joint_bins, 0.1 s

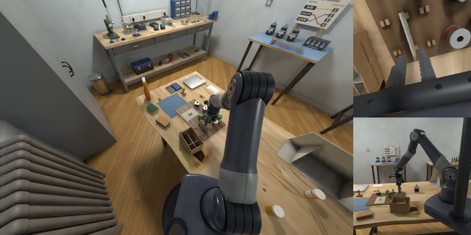R joints -11 53 82 0 45 -42, 539 95 110, 0 0 -100, 80 -60 0, 24. Torso joints 572. Base. Camera 13 175 810, 58 17 -79, 28 -96 0

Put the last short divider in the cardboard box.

128 132 128 128 124 128 56 128 128 128 128
